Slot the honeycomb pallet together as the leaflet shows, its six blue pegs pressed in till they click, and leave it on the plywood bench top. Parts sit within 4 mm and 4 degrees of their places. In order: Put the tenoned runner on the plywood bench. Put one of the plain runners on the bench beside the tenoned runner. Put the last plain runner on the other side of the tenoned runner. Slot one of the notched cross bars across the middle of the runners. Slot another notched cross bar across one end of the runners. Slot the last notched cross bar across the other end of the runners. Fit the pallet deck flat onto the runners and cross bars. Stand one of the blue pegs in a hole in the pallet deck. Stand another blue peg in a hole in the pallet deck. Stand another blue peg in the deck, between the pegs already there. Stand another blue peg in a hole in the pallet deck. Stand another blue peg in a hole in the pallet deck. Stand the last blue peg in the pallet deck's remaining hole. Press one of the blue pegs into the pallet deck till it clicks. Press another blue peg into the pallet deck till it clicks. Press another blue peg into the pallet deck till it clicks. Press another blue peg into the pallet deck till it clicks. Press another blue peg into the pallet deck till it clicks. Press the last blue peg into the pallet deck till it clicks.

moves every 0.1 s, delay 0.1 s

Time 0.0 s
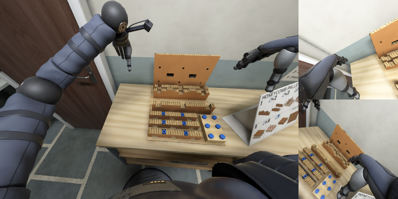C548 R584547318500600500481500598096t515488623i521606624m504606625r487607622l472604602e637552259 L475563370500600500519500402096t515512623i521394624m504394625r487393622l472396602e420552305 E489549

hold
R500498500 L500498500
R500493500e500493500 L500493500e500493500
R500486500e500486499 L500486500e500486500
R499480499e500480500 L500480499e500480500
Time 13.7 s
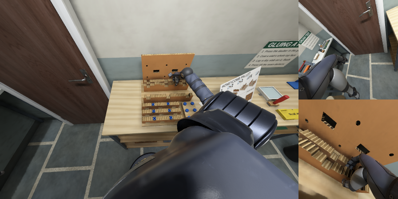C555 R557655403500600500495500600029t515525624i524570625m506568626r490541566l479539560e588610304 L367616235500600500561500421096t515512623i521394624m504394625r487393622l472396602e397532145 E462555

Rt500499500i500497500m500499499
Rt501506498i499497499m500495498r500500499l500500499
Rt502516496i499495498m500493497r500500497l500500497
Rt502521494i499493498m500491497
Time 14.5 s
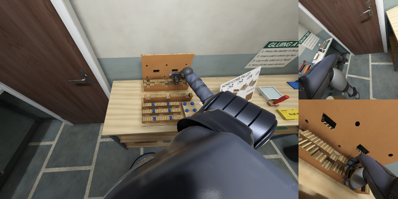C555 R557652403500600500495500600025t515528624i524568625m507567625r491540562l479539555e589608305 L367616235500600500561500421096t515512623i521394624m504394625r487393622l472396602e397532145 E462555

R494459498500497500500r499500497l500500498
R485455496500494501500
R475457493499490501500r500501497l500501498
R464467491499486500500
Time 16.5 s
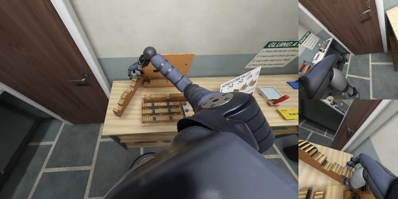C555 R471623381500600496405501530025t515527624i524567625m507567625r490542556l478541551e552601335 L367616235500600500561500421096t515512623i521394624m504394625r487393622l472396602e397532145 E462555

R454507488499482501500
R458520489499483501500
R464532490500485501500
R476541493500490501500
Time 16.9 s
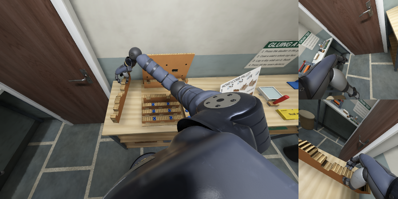C555 R452630376501600494400501502025t515528624i524567625m507567625r490542556l478541551e536601336 L367616235500600500561500421096t515512623i521394624m504394625r487393622l472396602e397532145 E462555

R487543497500495501500
R496539499500498501500
R499531499
R500521500
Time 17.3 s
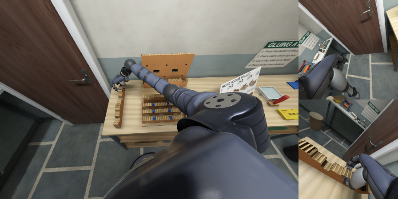C555 R446647375500600494400500495025t515528624i524567625m507567625r490542556l478541551e531604332 L367616235500600500561500421096t515512623i521394624m504394625r487393622l472396602e397532145 E462555

R500513500
R501506500
hold
hold
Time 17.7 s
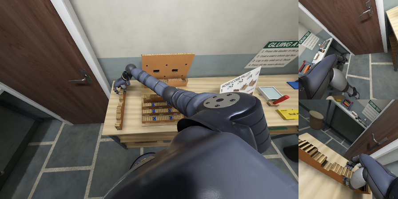C555 R446652374500600494400500495025t515528624i524567625m507567625r490542556l478541551e531605331 L367616235500600500561500421096t515512623i521394624m504394625r487393622l472396602e397532145 E462555

hold
R500500500
hold
R500501500
R500507500501500499500
R500512500
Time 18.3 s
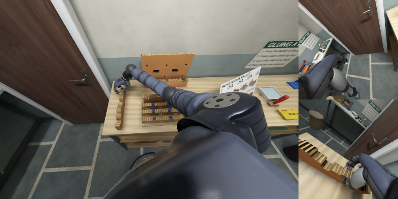C555 R446653375500600495400500495025t515528624i524567625m507567625r490542556l478541551e530605331 L367616235500600500561500421096t515512623i521394624m504394625r487393622l472396602e397532145 E462555

R500512500501500499500
R500508500
R500504499
hold
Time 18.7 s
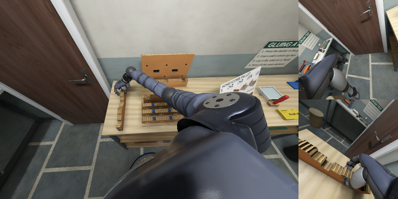C555 R446657375502600496400501495025t515527624i524567625m507567625r490542556l478541551e530606330 L367616235500600500561500421096t515512623i521394624m504394625r487393622l472396602e397532145 E462555

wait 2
Rt501514496i500494498m499493497r500501500
Rt500505499i500498499m500497499
Rt500499500i500501500m500501500r500499500
Rt500498500i499502500m500502500r500499500
Rt500497500i500503500m500503500
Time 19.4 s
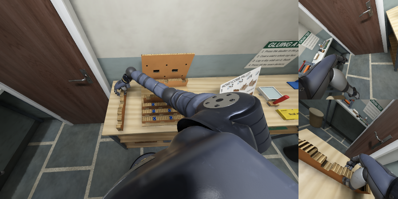C555 R446657374502600496400501495028t515525624i524569625m507569625r490542556l478541551e530606330 L367616235500600500561500421096t515512623i521394624m504394625r487393622l472396602e397532145 E462555

Rt500496500i500504500m500504500
Rt500495500i500504500m500505500r500500503l500500503
Rr500499504l500499503
R500500500r500499507l501498506
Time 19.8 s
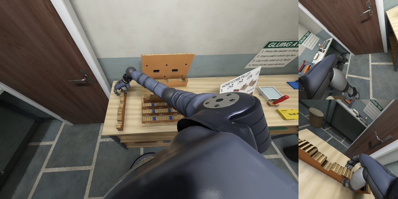C555 R446658374502600496400501495038t515521624i524573625m507574625r490541559l478541553e530606330 L367616235500600500561500421096t515512623i521394624m504394625r487393622l472396602e397532145 E462555

Ri500501500l500499504
R500498500r500500504l500500503
R501489500l500500502
R504479501500502500500r500500502
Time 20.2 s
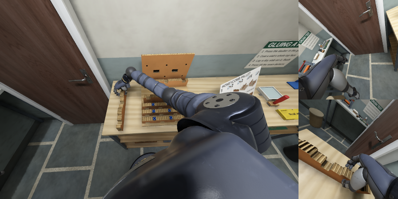C555 R446656374502600496400501495039t515520624i524574625m507575625r490540564l478540558e530606331 L367616235500600500561500421096t515512623i521394624m504394625r487393622l472396602e397532145 E462555

R513473500500507500500
R523474499500511500500l500500501
R530483498500515500500
R533493499500517499500
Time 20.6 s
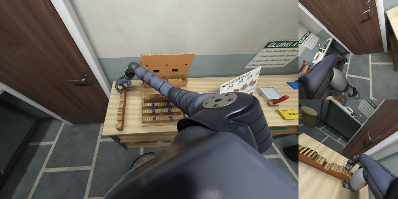C555 R455645374501600496401501511039t515520624i524574625m507575625r490540566l478540559e542607330 L367616235500600500561500421096t515512623i521394624m504394625r487393622l472396602e397532145 E462555

R534499499500518499500
R534500499501518500500
R534500498501518500500
R534500498500518500500
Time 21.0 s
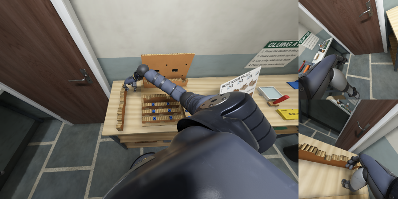C555 R470645374500600497407501538039t515520624i524574625m507575625r490540566l478540559e558611324 L367616235500600500561500421096t515512623i521394624m504394625r487393622l472396602e397532145 E462555

R534500499500518499500
R534500499500518499500e524505483
R533500498500518500500
R533501498501518500500
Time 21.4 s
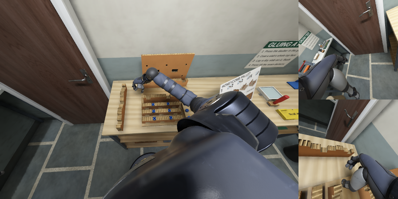C555 R485645373500600497422501562039t515520624i524574625m507575625r490540566l478540559e570613317 L367616235500600500561500421096t515512623i521394624m504394625r487393622l472396602e397532145 E462555

R533500499501518499500
R534500499500518499500
R534500499500518499500
R534501498500518499500
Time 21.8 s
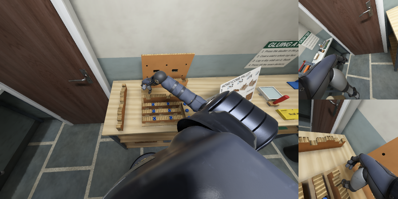C555 R500645372500600498442501581039t515520624i524574625m507575625r490540566l478540559e579613309 L367616235500600500561500421096t515512623i521394624m504394625r487393622l472396602e397532145 E462555

R533500498500518499500
R533500498501518499500
R533500499501518499500
R533500499500517500500
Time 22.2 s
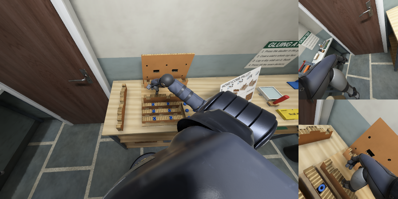C555 R515645372500600500467500594039t515520624i524574625m507575625r490540566l478540559e585614300 L367616235500600500561500421096t515512623i521394624m504394625r487393622l472396602e397532145 E462555

R532501498500516500500
R529503498500515499500
R523504499500513499500
R518506499500510499500
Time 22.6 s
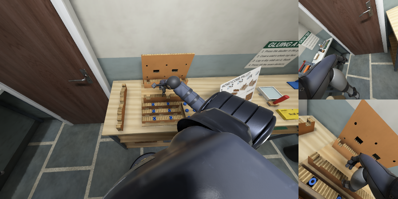C555 R527646371500600500489500599039t515520624i524574625m507575625r490540566l478540559e588615293 L367616235500600500561500421096t515512623i521394624m504394625r487393622l472396602e397532145 E462555

R511507500501506499500
R504507500
R501505500
hold
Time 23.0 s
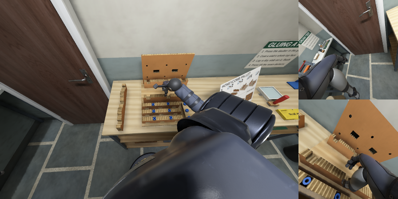C555 R531648371500600500495500600039t515520624i524574625m507575625r490540566l478540559e588615290 L367616235500600500561500421096t515512623i521394624m504394625r487393622l472396602e397532145 E462555

hold
hold
R500510500
R500519500499500501500
R500521500
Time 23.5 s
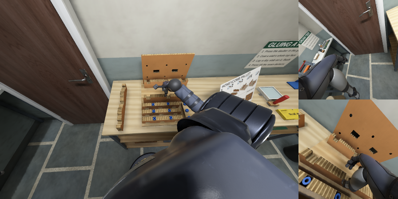C555 R531652371500600500494500600039t515520624i524574625m507575625r490540566l478540559e587616289 L367616235500600500561500421096t515512623i521394624m504394625r487393622l472396602e397532145 E462555

R500518500
R500515500
R500511500
hold
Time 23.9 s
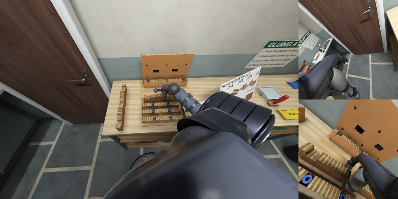C555 R531659371500600499494501600039t515520624i524574625m507575625r490540566l478540559e586617287 L367616235500600500561500421096t515512623i521394624m504394625r487393622l472396602e397532145 E462555

hold
R500500500
hold
Rt500503500i500497500m500496500
Rt500507500i500493500m500492500
Rt500505500i500498500m500498500l501500500
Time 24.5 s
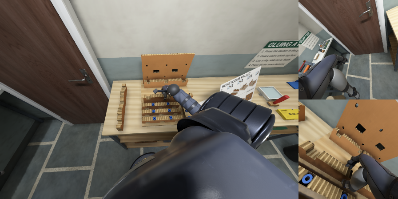C555 R531660371500600500494500600033t515523624i524571625m507571625r490540566l478540559e586617287 L367616235500600500561500421096t515512623i521394624m504394625r487393622l472396602e397532145 E462555

Rt500501500i500498500m500498500
Rt500503500i500496500m500495500
Ri500496500m500495500
Rt500501500i500496500m500499500
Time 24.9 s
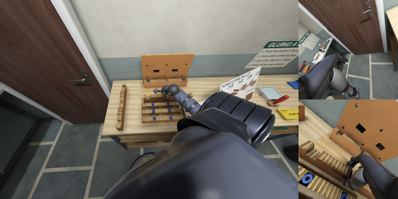C555 R531660371500600500494500600028t515525624i524568625m507568626r490540566l479540559e586617287 L367616235500600500561500421096t515512623i521394624m504394625r487393622l472396602e397532145 E462555

Rt500505499i500498500m499497499
Rt501513497i499495499m499494498r500500497l500500498
Rt502520494i499492497m499490496
R500498500r500500497l500500497
